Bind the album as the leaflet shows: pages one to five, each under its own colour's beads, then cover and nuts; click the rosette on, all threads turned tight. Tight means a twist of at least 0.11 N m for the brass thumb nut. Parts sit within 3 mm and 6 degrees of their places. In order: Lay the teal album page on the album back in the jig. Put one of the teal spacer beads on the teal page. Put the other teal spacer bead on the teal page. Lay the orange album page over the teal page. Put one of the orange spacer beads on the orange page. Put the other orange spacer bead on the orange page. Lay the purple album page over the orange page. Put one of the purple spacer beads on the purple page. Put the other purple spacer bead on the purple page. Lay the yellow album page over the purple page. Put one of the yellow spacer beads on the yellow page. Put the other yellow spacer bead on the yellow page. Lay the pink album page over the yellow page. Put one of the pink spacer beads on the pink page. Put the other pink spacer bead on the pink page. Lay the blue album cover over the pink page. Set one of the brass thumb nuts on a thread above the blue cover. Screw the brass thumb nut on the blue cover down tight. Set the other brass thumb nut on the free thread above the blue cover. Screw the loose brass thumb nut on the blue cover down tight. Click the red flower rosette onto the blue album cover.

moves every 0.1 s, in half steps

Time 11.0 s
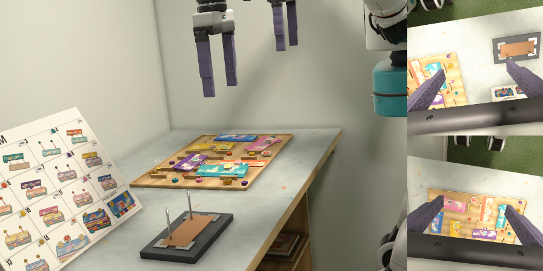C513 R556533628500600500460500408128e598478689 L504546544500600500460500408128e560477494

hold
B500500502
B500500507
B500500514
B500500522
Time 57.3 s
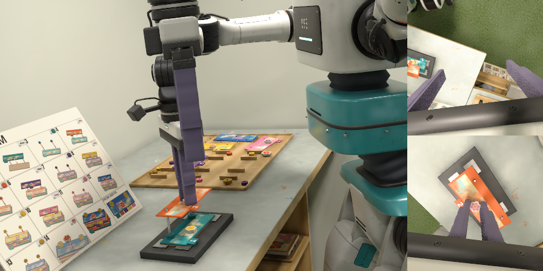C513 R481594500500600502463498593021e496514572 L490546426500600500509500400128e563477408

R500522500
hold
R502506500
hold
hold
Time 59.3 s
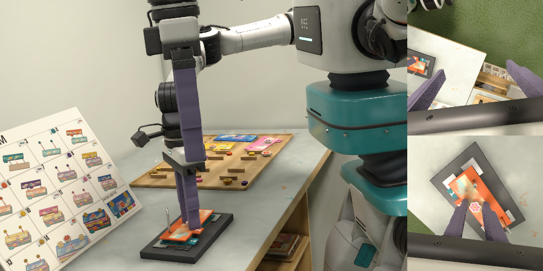C513 R481606500500600502463498593031e496521570 L490546426500600500509500400128e563477408

R500472500
R500444502
R499422508500496500500
R498418522500490500500
R496448556498482500500
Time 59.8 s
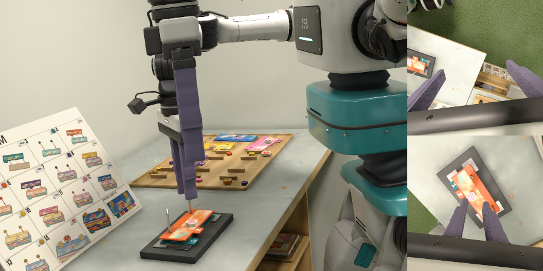C513 R480589504499600501458499591031e495513575 L490546426500600500509500400128e563477408

R493484588494476500500
R492506602494472500500
R492514602496472500500
R492518602496472500500e508502605
R492518600496472500500e516500604
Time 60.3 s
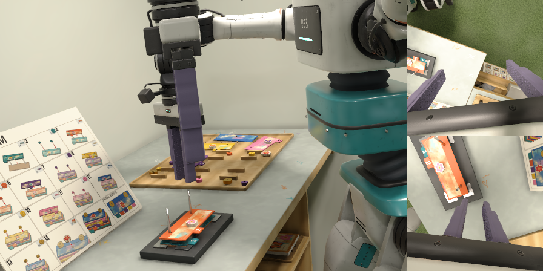C513 R478592532499600496436503577031e494512604 L490546426500600500509500400128e564477408

R492518600496472502500
R492518602496472502500
R492518602494472502500
R492518602496472502500
R492518602496472504500
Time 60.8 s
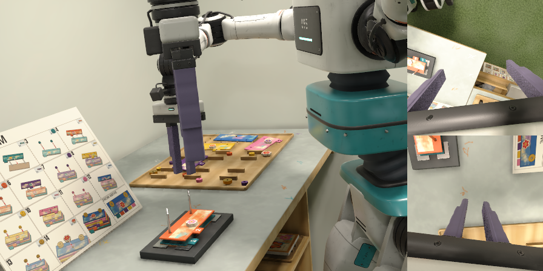C513 R476597560498599490418504557031e504514632 L490546426500600500509500400128e564477408

R492518600496472504500
R492518600496472504500
R492518602496472504500e561506567
R492518602496472504500e562502559
R490516600496472506500
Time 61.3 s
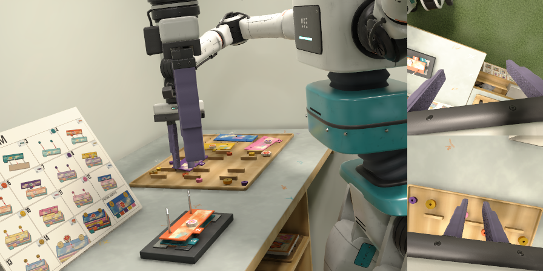C513 R474602588498599484406503533031e521517652 L490546426500600500509500400128e563476408

R491516594496472506500
R493514586498476504500
R495512568498482504500
R497508546498486504500
R498504524500492502500
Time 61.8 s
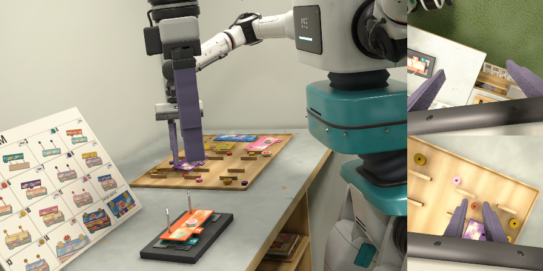C513 R472605606497598480401500515031e533519661 L490546426500600500509500400128e563476408

hold
hold
hold
hold
R500522500
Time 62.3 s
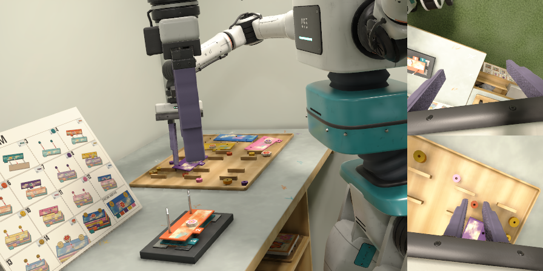C513 R472605607497598481401500515031e534519661 L490546426500600500509500400128e563476408

R500540500
R500542500
R500532500
R500518500
hold
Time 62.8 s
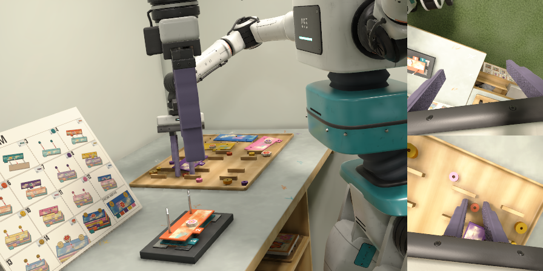C513 R472614607497598481401500515031e532521660 L490546426500600500509500400128e563476408

R500500500
hold
R500500500500500500482
hold
hold
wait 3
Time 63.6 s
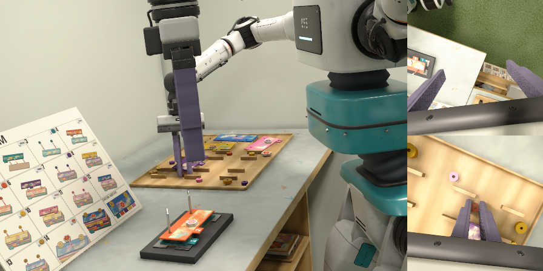C513 R472614607497598481401500515017e532521660 L490546426500600500509500400128e563476408

R500496498
R501474492
R502452478
R504448446e481480491
R506456416
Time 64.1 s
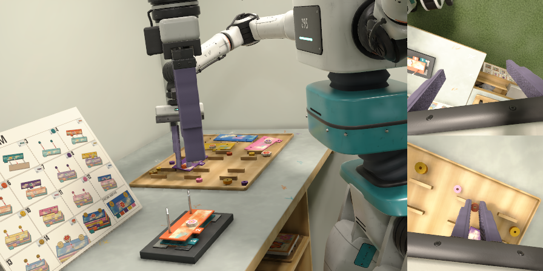C513 R473604598497598481401500515017e531519659 L490546426500600500509500400128e563477408

R507466402
R510472396
R508474394
R508476396e444488450
R508476396e442486441
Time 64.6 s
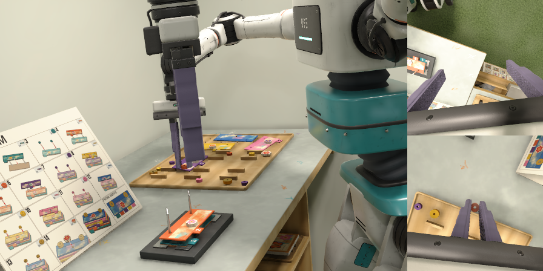C513 R475596570497598482401500515017e516516648 L490546426500600500509500400128e563476408

R508476396e443488433
R508476394e445488428
R508474394
R508474396
R508476396
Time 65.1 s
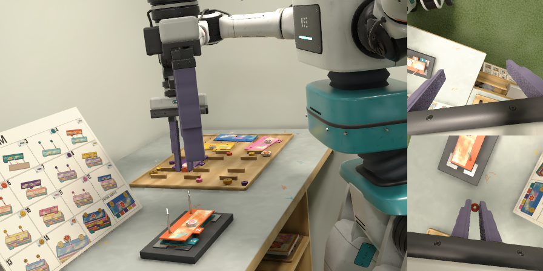C513 R478590541497598482401500515017e501513627 L490546426500600500509500400128e563476408

R508478396
R508480396
R507494408e480492418
R506508426
R503518458
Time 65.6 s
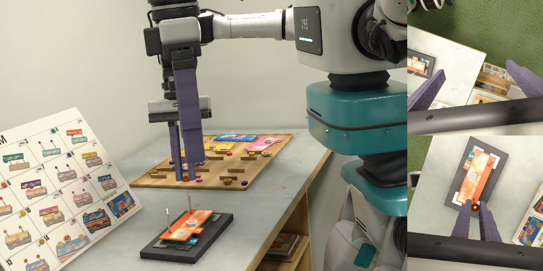C513 R480588516497598482401500515017e494511603 L490546426500600500509500400128e563477408

R501524484
R500518498
hold
hold
hold
R500504502
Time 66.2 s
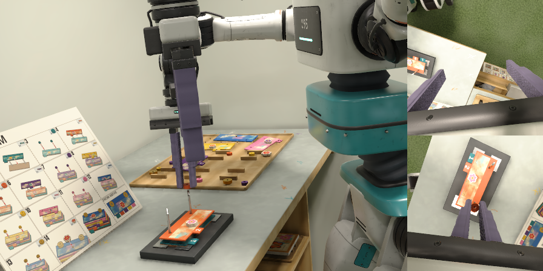C513 R480591516497598481401500515017e493513602 L490546426500600500509500400128e563477408

R500510502
R500514500
R500516500
R500524500
R500534500
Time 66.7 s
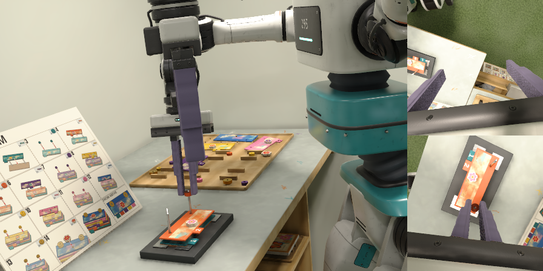C513 R480596516497598481401500515017e493515602 L490546426500600500509500400128e563477408

R500542500
R500544500
R500538500
R500528500
R500514500
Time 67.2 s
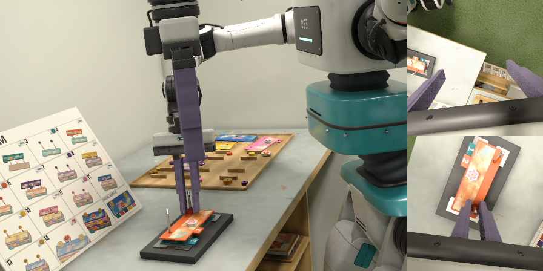C513 R480606516497598481401500515017e493521601 L490546426500600500509500400128e563477408

hold
R500500500
hold
R500500500500500500514
hold
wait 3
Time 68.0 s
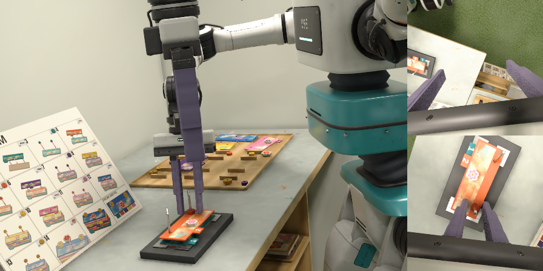C513 R480606516497598481401500515031e493521601 L490546426500600500509500400128e563477408

hold
R500496500
R500472500
R500442500
R501422510
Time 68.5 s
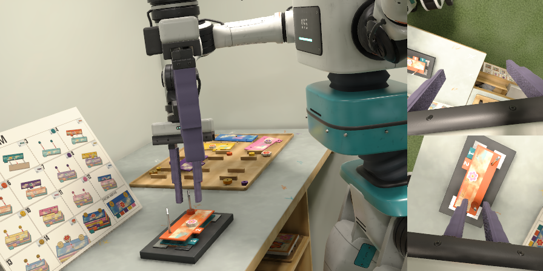C513 R480597516497598481401500515031e493518601 L490546426500600500509500400128e563477408

R504420526
R512448559
R517482590
R520504604e531492599
R520514604
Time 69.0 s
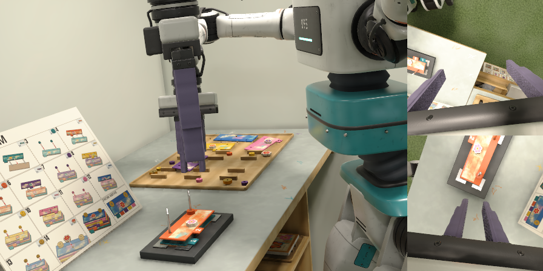C513 R484589537496598480401499515031e498511620 L490546426500600500509500400128e564477408

R520516604
R522516604
R522516604
R520516604
R520516604e576502580
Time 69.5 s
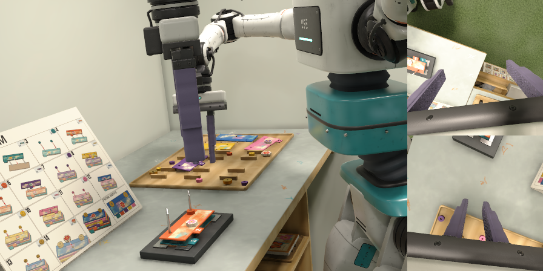C513 R489593566497598480401500515031e514514646 L490546426500600500509500400128e564477408

R520516604
R520514604
R520516604
R520516604
R520516604
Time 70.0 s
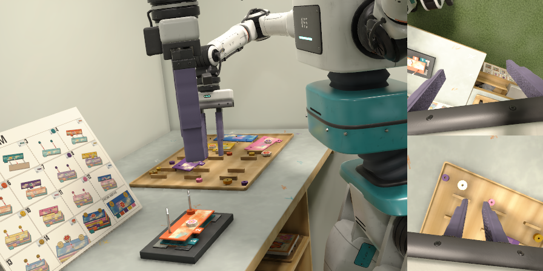C513 R495597594497598480401500515031e540516664 L490546426500600500509500400128e563476408

R520514604
R520514604
R520514604
R520516604
R518516604e574508502
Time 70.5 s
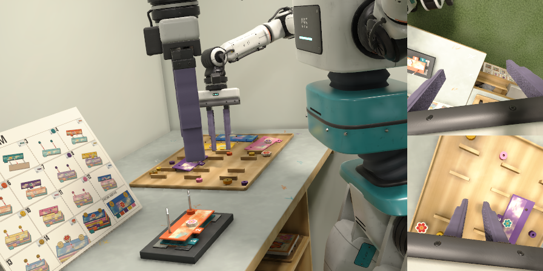C513 R501602623497598480401500515031e566518670 L490546426500600500509500400128e563476408

R518514602e562510501
R519512598e550506498
R517512590e538504497
R515512569
R510508549
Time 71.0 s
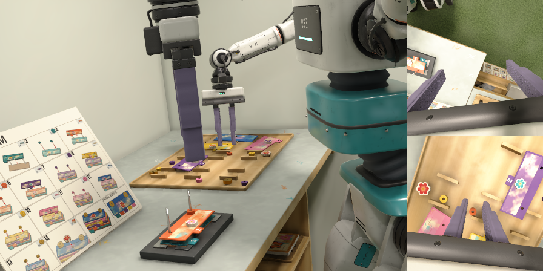C513 R505605646497598480401500515031e579520670 L490546426500600500509500400128e563476408

R504504526
hold
R500500500
hold
R500502500
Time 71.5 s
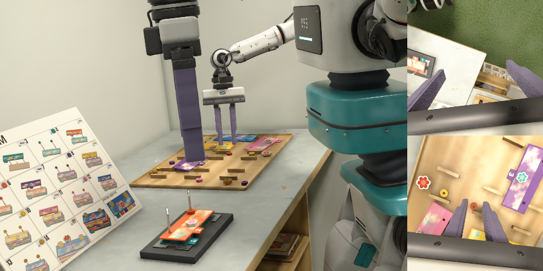C513 R506605648497598481401500515031e580520670 L490546426500600500509500400128e563476408

R500520500
R502538498
R502540498
R500532500
R500516500
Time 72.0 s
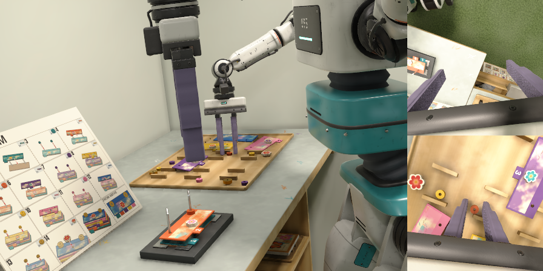C513 R506614648497598481401500515031e577519670 L490546426500600500509500400128e563476408

hold
hold
R500500500500500500482
hold
hold
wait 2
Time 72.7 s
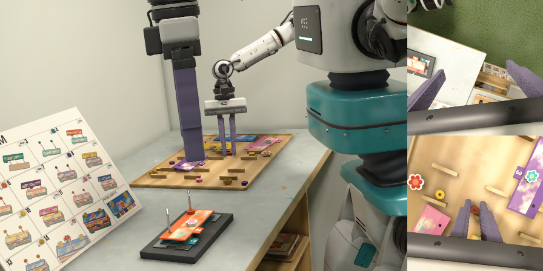C513 R506614648497598481401500515017e577519670 L490546426500600500509500400128e563476408

hold
R498486496
R495462488
R491452463
R485460431
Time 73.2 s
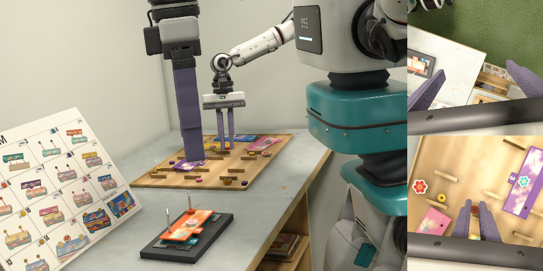C513 R505607644497598481401500515017e578519670 L490546426500600500509500400128e563476408

R479472408
R477480400
R476484398
R476486398
R476486398
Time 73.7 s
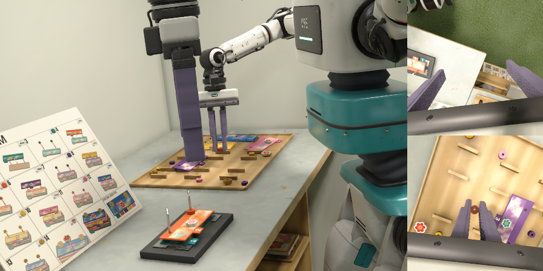C513 R499601617497598482401500515017e562518670 L490546426500600500509500400128e563476408

R476486398
R478486398e407490477 Le502500500
R478486398
R476484398
R476486396
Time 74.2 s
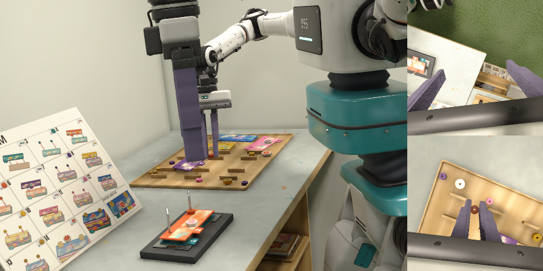C513 R492597589497598482401500515017e536516662 L490546426500600500509500400128e563476409

R476486398
R476486398
R476486398e417484428
R478486398
R476486398
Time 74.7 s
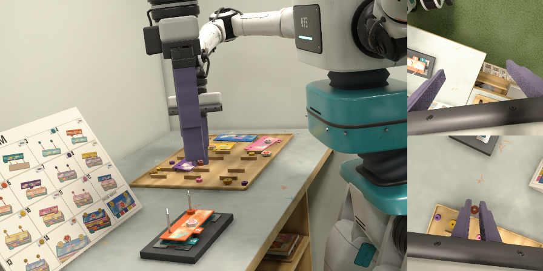C513 R486593561497598482401500515017e511513643 L490546426500600500509500400128e563476408

R476486398
R476484398
R477486400
R476486400e463490407
R476486398
